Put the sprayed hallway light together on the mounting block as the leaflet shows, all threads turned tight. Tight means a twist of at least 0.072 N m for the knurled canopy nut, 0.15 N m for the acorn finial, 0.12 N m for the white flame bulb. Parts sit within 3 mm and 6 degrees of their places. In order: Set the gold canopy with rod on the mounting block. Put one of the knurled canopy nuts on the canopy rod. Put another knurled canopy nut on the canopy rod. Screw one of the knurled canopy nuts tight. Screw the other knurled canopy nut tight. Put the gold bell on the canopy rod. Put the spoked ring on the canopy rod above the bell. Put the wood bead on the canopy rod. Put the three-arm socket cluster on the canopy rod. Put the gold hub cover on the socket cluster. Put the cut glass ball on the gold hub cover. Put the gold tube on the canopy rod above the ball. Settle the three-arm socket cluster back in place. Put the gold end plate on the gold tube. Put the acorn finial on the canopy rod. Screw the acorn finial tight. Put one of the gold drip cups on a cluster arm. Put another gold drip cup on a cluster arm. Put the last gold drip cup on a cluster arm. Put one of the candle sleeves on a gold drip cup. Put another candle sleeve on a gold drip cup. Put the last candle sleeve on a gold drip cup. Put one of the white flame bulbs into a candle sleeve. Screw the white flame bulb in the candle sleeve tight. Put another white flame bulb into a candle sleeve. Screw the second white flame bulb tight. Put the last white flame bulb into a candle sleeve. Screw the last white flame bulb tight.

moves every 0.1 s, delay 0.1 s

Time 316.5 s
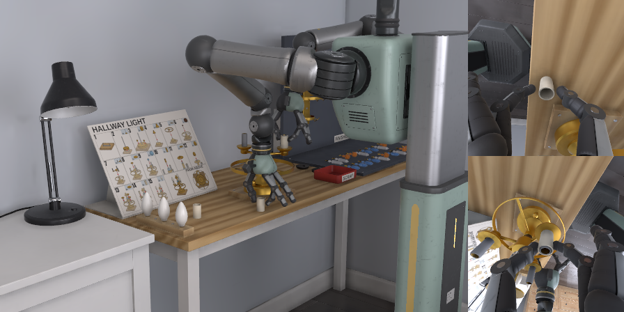C513 R543604794484597483594510468019t500481644i523578645m500517646r477589640e620518837 L522644745500600500421500562034t500527645i523398629m500475646r477398629e481529700

hold
Rt500504499m500493498 Lt500496500m500503500
Rt500500501m500499500 Lt500494500m500507500
R500498499t500499500m500501500 Lm500505500
R500496499 Lt500494500m500505500
R501488499t500499499m500501499 Lt500494500m500505500
R502479500e504486497 Lt500497499m500503499
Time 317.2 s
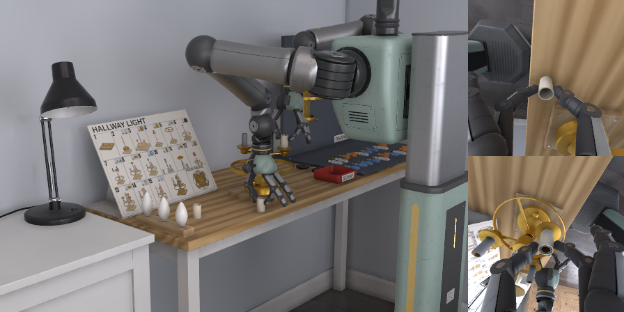C513 R543602794484597483594510468023t500479645i523578645m500520646r477589640e620517837 L522644745500600500422500562021t500520645i523398629m500481647r477398629e481529700

R507473507501500499500t500495500i500502499m500505500r500501499 Lt500495498i500503503m500508497r500503502
R514474516502500498500t500495500i500512494r500507495 Lt500492496i500506505m500514494r500505504
R525487530503501497500i500514492r500509493e524490501 Lt500491496m500514494r500506505
R535500543504501495500i500514492r500508494e531490501 Lt500491497i500506505m500515495r500506505
R540507549505500495500i500513491r500504497e533492500 Li500506505m500514495r500506505
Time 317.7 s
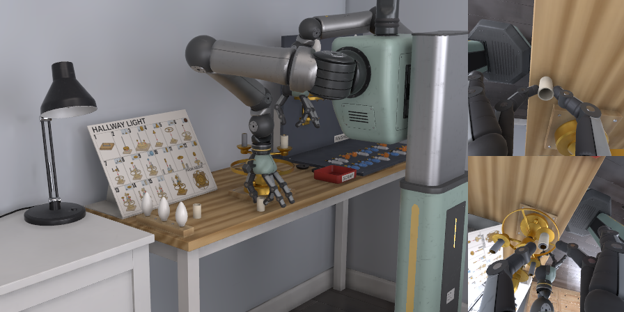C513 R553594806488598487594507467033t500474645i523591638m500524646r477594637e631510836 L522644745500600500421500562019t500519644i523403634m500482646r477404634e481529700

R541508550506500495500i500510492r500504497e531493499 Li500507505r500507504
R540507549506501495500i500507494r500504497e528497499 Li500507505r500507504
R539507548505501494500r500504496e525503501 Lr500507504
R535506543505500495500i500503498r500504496e519505501 Li500505503r500505503
R529505536504500496500e515504500 Li500503502r500505503
